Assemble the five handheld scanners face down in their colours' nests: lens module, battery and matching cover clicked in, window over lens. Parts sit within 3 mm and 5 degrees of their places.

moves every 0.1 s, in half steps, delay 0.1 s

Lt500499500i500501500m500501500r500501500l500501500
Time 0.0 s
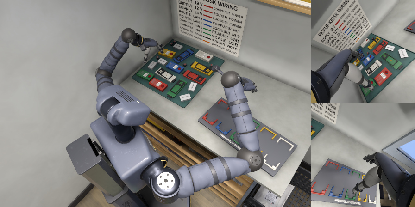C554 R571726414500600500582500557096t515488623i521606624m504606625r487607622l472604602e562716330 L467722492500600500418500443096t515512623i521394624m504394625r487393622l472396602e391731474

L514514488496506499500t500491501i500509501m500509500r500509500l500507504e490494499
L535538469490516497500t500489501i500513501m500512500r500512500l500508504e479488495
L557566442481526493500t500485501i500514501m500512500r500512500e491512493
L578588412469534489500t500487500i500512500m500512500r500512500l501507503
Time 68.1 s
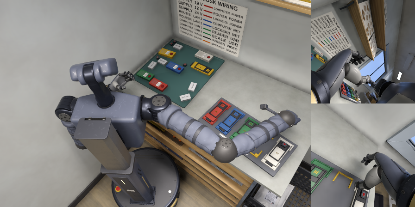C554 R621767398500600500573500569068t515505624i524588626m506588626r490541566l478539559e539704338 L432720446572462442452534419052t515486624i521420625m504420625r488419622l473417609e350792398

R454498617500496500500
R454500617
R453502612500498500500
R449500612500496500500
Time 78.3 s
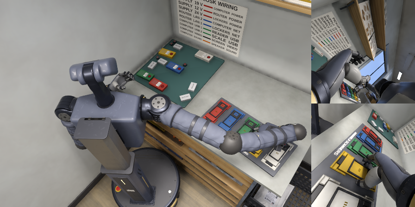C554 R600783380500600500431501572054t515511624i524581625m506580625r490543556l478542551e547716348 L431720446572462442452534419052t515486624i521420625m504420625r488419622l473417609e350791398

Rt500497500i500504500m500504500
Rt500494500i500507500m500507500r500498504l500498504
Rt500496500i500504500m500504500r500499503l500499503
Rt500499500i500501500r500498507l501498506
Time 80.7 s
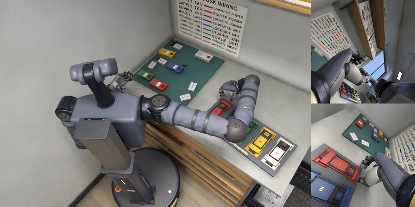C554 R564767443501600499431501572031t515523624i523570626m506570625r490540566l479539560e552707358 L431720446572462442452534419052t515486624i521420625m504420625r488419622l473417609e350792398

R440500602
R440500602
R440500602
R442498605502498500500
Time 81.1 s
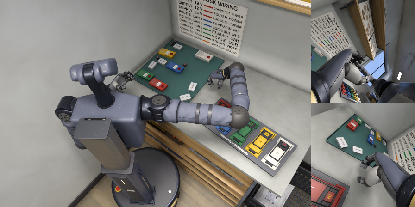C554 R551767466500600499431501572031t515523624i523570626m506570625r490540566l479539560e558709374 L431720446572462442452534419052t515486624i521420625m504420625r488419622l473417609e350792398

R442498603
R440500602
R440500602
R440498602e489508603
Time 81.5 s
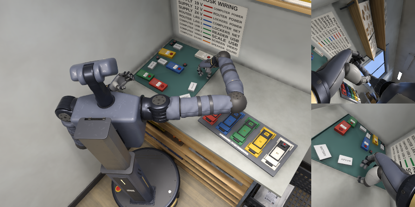C554 R538767489500600500430500571031t515523624i523570626m506570625r490540566l479539560e560712396 L431720446572462442452534419052t515486624i521420625m504420625r488419622l473417609e350792398

R440500602
R440500602
R441506600
R443512597
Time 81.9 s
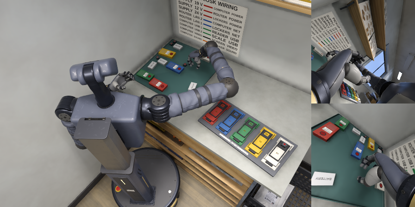C554 R525767511500600499430500571031t515523624i523570626m506570625r490540566l479539560e556714419 L431720446572462442452534419052t515486624i521420625m504420625r488419622l473417609e350792398

R451528584
R461542569e457516570
R475544545e469512548
R486534526
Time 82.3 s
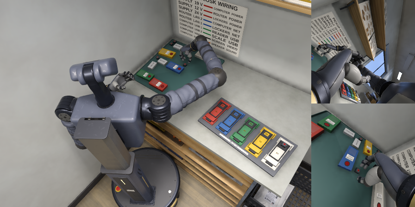C554 R513773532500600499430500571031t515523624i523570626m506570625r490540566l479539560e544718440 L431720446572462442452534419052t515486624i521420625m504420625r488419622l473417609e350791398

R497520510
hold
hold
hold
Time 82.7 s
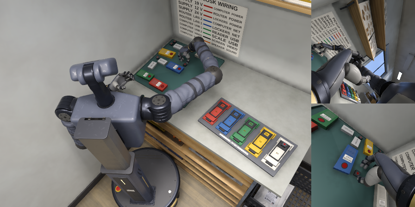C554 R512777534500600500430500571031t515523624i523570626m506570625r490540566l479539560e543719441 L431720446572462442452534419052t515486624i521420625m504420625r488419622l473417609e350792398

hold
hold
R500508500
R500518500500498500500
R500526500
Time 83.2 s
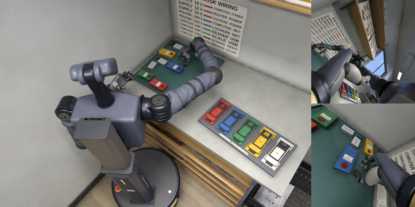C554 R512778534500600500430500571031t515523624i523570626m506570625r490540566l479539560e543720441 L431720446572462442452534419052t515486624i521420625m504420625r488419622l473417609e350792398

R500528500
R498526500
R500518500
R500510500
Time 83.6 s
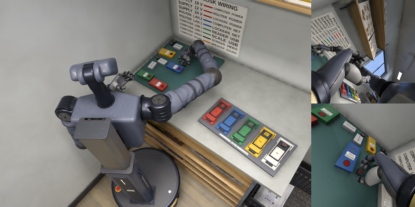C554 R512784534500600500429500571031t515523624i523570626m506570625r490540566l479539560e542723442 L431720446572462442452534419052t515486624i521420625m504420625r488419622l473417609e350792398

hold
hold
Rt500505500i500494500m500496500
Rt500506500m500489500
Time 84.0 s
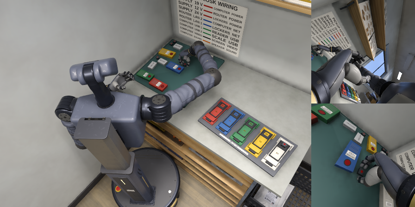C554 R512785534500600500429500571031t515523624i523570626m506570625r490540566l479539560e542723442 L431720446572462442452534419052t515486624i521420625m504420625r488419622l473417609e350792398

Ri500493500m500493500
Rt500505500i500494500m500495500
Rt500501499i500498499
Rt501507498i500497498m500496498r500500499l500500499
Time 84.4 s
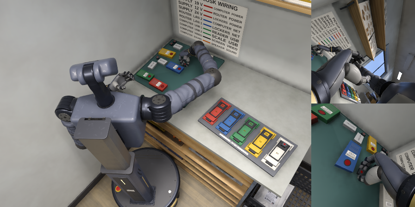C554 R512785534500600500429500571019t515528625i524563626m506563626r490540566l479539560e542723442 L431720446572462442452534419052t515486624i521420625m504420625r488419622l473417609e350792398

Rt501513496i499494498m500494497r500500497l500500497
Rt502516496i499493498m500493497
Rr500500497
Ri499492498m499493498r500500497l501501498
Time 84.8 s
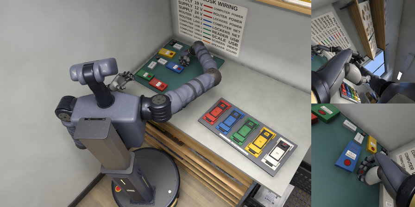C554 R512785534500600500429500571017t515530624i524562625m507562625r490540563l479539557e542723442 L431720446572462442452534419052t515486624i521420625m504420625r488419622l473417609e350792398

Rm499492497l501501498
Rr500500497l501501498
Rr500500497l500500498
R500496500
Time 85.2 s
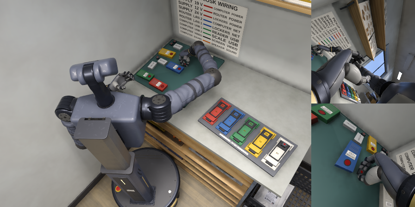C554 R512785534500600500429500571017t515530624i524562626m506562625r490540560l479540555e542723442 L431720446572462442452534419052t515486624i521420625m504420625r488419622l473417609e350792398

R500478498t501515495r500501497l500500498
R503456496
R510434489
R522424477r499501499l500501498
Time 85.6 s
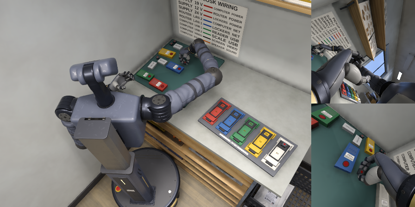C554 R513778533500600500429500571017t515530624i524562626m506562625r491541557l479540553e543721441 L431720446572462442452534419052t515486624i521420625m504420625r488419622l473417609e350792398

R542438460e533466456
R561460442 Le502500500
R576480426t502515496r500502499
R585494418
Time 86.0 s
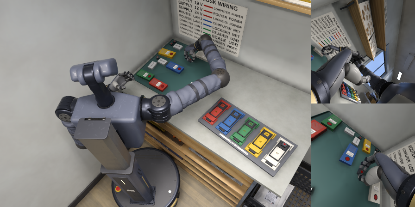C554 R523766523500600501429500571017t515530624i524562626m506562625r490541557l478541551e550714432 L431720446572462442452534419052t515486624i521420625m504420625r488419622l473417609e350793399

R588502410
R586500410
R584500409
R585500407
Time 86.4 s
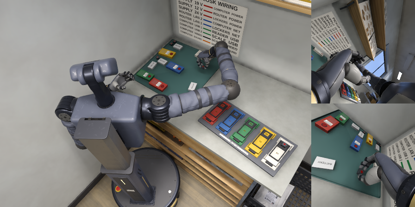C554 R542767503500600501429500571017t515530624i524562626m506562625r490543556l478541551e557714412 L431720446572462442452534419052t515486624i521420625m504420625r488419622l473417609e350792398

R583500407
R579500405
R577500402
R576500400498502500500
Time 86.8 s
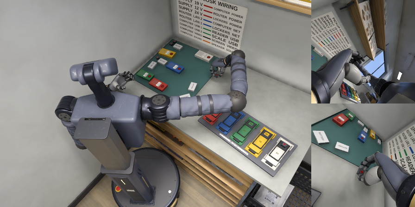C554 R562767480500600500429500571017t515530624i524562626m506562625r490543556l478541551e560711390 L431720446572462442452534419052t515486624i521420625m504420625r488419622l473417609e350792398

R572500399
R568500397
R566500395
R563500392e488494442
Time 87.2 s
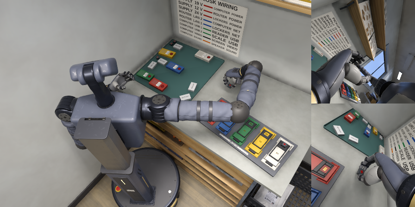C554 R576767460500600500430500571017t515530624i524562626m506562625r490543556l478541551e559709378 L431720446572462442452534419052t515486624i521420625m504420625r488419622l473417609e350792398

R561500390e486496445
R557498391e485494451
R555500389e486494457
R553500387
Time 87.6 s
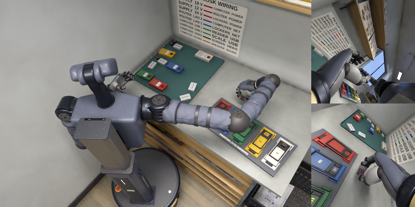C554 R588767436500600500430500571017t515530624i524562626m506562625r490543556l478541551e556707366 L431720446572462442452534419052t515486624i521420625m504420625r488419622l473417609e350792398

R551500386
R549500386
R547502388
R545506389
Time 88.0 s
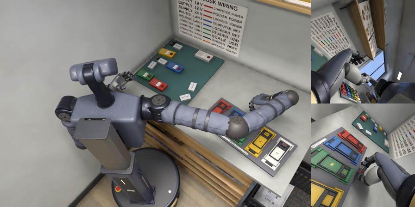C554 R600767411500600500430500571017t515530624i524562626m506562625r490543556l478541551e553706359 L431720446572462442452534419052t515486624i521420625m504420625r488419622l473417609e350792398

R537514402
R530522420
R522524447
R513518470
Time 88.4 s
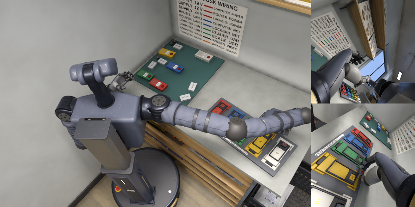C554 R607770390500600500430500571017t515530624i524562626m506562625r490543556l478541551e553708358 L431720446572462442452534419052t515486624i521420625m504420625r488419622l473417609e350792398

R506510487
hold
hold
hold
R500510500500502500500
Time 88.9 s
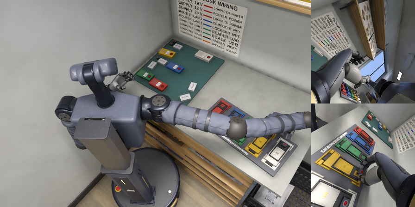C554 R608772388500600500430500571017t515530624i524562626m506562625r490543556l478541551e554710360 L431720446572462442452534419052t515486624i521420625m504420625r488419622l473417609e350792398

R500520500
R500522500
R500518500
R500512500
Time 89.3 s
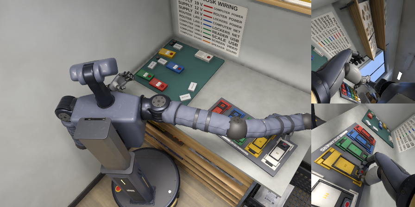C554 R608776388500600500431500572017t515530624i524562626m506562625r490543556l478541551e554711361 L431720446572462442452534419052t515486624i521420625m504420625r488419622l473417609e350792398

R498508500
R498508500
R500506500
hold
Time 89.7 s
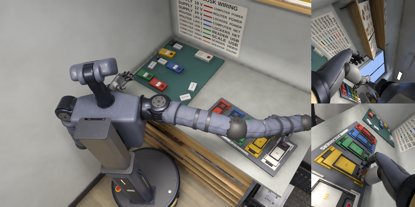C554 R608778388500600500431500572017t515530624i524562626m506561625r490543556l478541551e554712361 L431720446572462442452534419052t515486624i521420625m504420625r488419622l473417609e350792398

hold
R500500500t501511497i499494498m500495498
R500498500t500504499i500498499m500498499
Rt500499500i500501500m500501500
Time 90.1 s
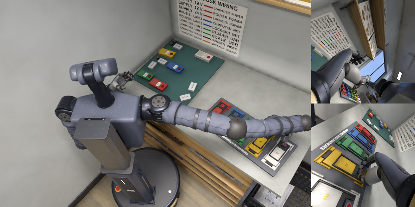C554 R608778388500600500430500572017t515529624i524562626m506562625r490543556l478541551e554712361 L431720446572462442452534419052t515486624i521420625m504420625r488419622l473417609e350792398

R500498500t500498500i500502500m500502500
Rt500497500i500503500m500503500
R500496500t500497500i500504500m500503500
R500486500i500504500m500504500r500500501l500500501
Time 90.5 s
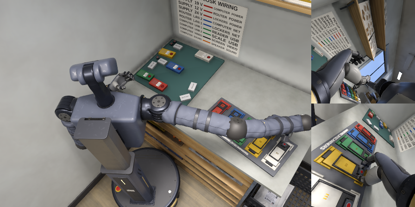C554 R608778388500600500431500572022t515527624i524564626m506564625r490543556l478541551e554712361 L431720446572462442452534419052t515486624i521420625m504420625r488419622l473417609e350792398

R498478502t501500500r500498504l500499503
R493480509t500501500r500499503l501497504
R485490518t500501500r500498506l501498505
R485500522l500499503
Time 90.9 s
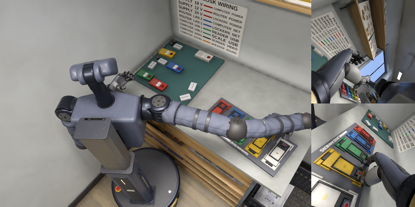C554 R608774389500600500431500572027t515526624i524568626m506568625r490541559l478540553e553710360 L431720446572462442452534419052t515486624i521420625m504420625r488419622l473417609e350792398

R487506518r500500504l500500502
R493510509r500500502l500500502
R498512502r500500502
R500516500r500500502l501500502
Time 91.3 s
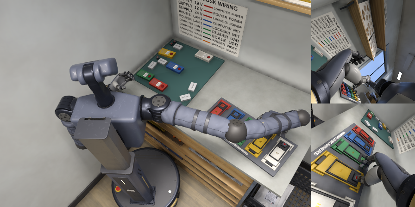C554 R605775392500600499431501572027t515526624i524568626m506568625r490541564l478539557e552710357 L431720446572462442452534419052t515486624i521420625m504420625r488419622l473417609e350792398

R500522500r500500502
R502530500l500500502
R504534501t501500501l500500501
R504536501
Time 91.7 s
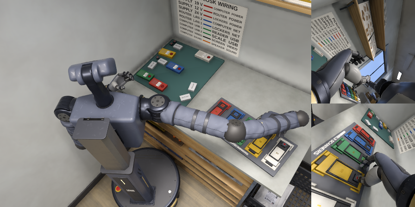C554 R605776392501600500431501572027t514526624i524568626m506568625r490541566l479539559e553711358 L430720446572462442453534419052t515486624i521420625m504420625r488419622l473417609e350792398

R504534501501500504500
hold
Rt502500502
R502530500
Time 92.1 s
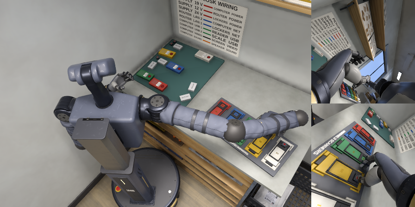C554 R605776392502600499431503573027t514526624i524568626m506568625r490541566l479539560e553710358 L430720446572462442453534419052t515486624i521420625m504420625r488419622l473417609e350792398

R502512500
R502488500t502495501i500505500m500505500
R490460511t501486501i500511500m500512500
R472440522t500488500m500511500e487470476
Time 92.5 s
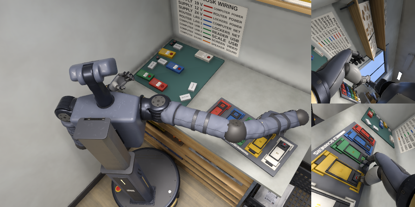C554 R605774393501600499431501572032t516523625i524570626m506570625r490541566l479539560e551709356 L432720446572462442452534419052t515486624i521420625m504420625r488419622l473417609e350792398

R452454539502498500500t499493499
R439480558
R429498572502496502500
R419502581500496502500
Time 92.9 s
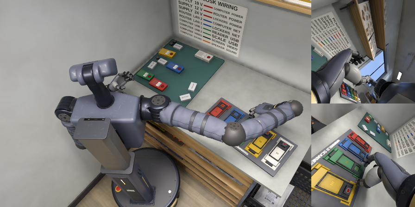C554 R594766403501600500430501571050t516514625i524579626m506579625r490541566l479539560e548704350 L431720446572462442452534419052t515486624i521420625m504420625r488419622l473417609e350792399

R413500584500496500500
R410498586502496500500
R411500584
R415502584502496502500
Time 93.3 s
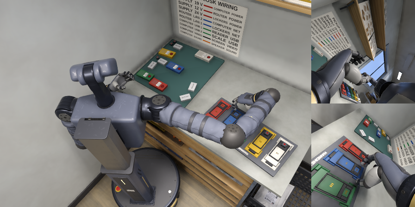C554 R578766419501600499428501569050t515514625i524579626m506580625r490541566l479539560e547703348 L431720446572462442452534419052t515486624i521420625m504420625r488419622l473417609e350792398

R415500584
R412500586500496500500
R410500586500496500500
R413500584502496500500
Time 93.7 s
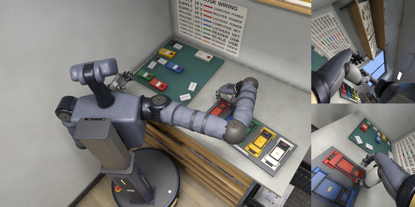C554 R559767438500600499426501567050t515514625i524579626m506580625r490541566l479539560e550703354 L431720446572462442452534419052t515486624i521420625m504420625r488419622l473417609e350792398

R413500584502496500500
R413500584502496500500
R413500584
R415500584500496500500
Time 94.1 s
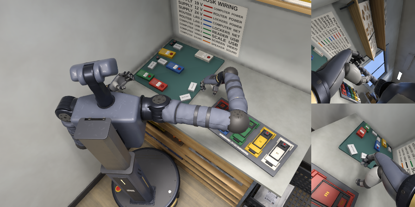C554 R540767456500600499424501565050t515514625i524579626m506580625r490541566l479539560e556705366 L431720446572462442452534419052t515486624i521420625m504420625r488419622l473417609e350792398

R413498584
R413500584502496500500
R413500584502496500500
R413500584502496500500
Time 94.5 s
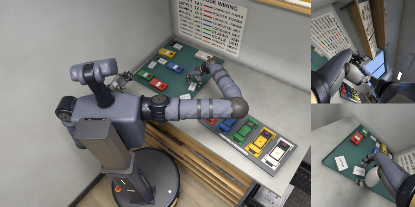C554 R521767475500600499422501563050t515514625i524579626m506580625r490541566l479539560e560710387 L431720446572462442452534419052t515486624i521420625m504420625r488419622l473417609e350792398

R413498584502496500500e490524610
R413500584e479520614
R415498584502498500500e472520609
R413500584502496500500e461520610
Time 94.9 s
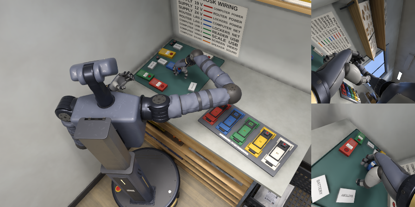C554 R502767494500600499420500561050t515514625i524579626m506580625r490541566l479539560e558716411 L431720446572462442452534419052t515486624i521420625m504420625r488419622l473417609e350792398

R413500584502496500500e454512606
R415500584500496500500
R415500584500496498500
R413500584502496498500
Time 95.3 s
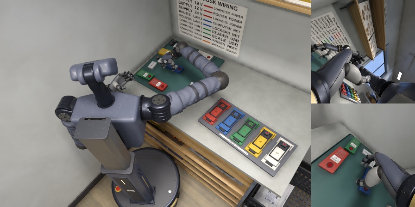C554 R483767512500600499419500558050t515514625i524579626m506580625r490541566l479539560e547719435 L431720446572462442452534419052t515486624i521420625m504420625r488419622l473417609e350792398

R415504582502496500500
R417512581
R429528570502498500500e422508565
R443544556502498500500
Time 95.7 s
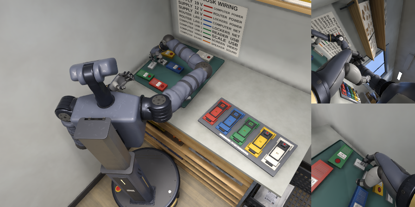C554 R464768531500600499417501556050t515514625i524579626m506580625r490541566l479539560e530722455 L431720446572462442452534419052t515486624i521420625m504420625r488419622l473417609e350792398

R464544539502498500500
R481536521
R493520509
hold
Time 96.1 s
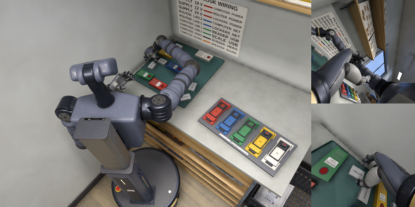C554 R454777540500600499416500555050t515514625i524579626m506580625r490541566l479539560e518725463 L431720446572462442452534419052t515486624i521420625m504420625r488419622l473417609e350792398

hold
hold
hold
hold
R502500498
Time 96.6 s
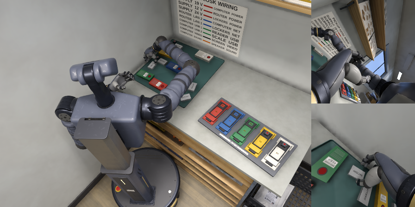C554 R454777540500600500416500555050t515514625i524579626m506580625r490541566l479539560e518726463 L431720446572462442452534419052t515486624i521420625m504420625r488419622l473417609e350792398

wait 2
R500500500
hold
R500502500
R498508500
R498516500
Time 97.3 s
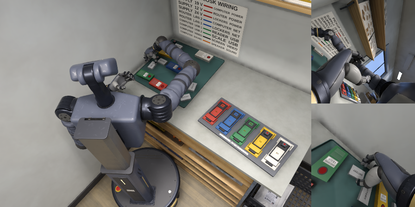C554 R454777540500600500416500555050t515514625i524579626m506580625r490541566l479539560e518726463 L431720446572462442452534419052t515486624i521420625m504420625r488419622l473417609e350792398

R500524500
R500528500
R500524502
R500518500
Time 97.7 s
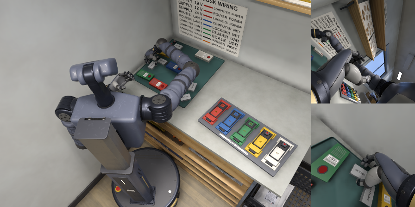C554 R454782540500600500416500555050t515514625i524579626m506580625r490541566l479539560e517728462 L431720446572462442452534419052t515486624i521420625m504420625r488419622l473417609e350792398

R500510500
R500504500
hold
Rt500505500i500495500m500496500
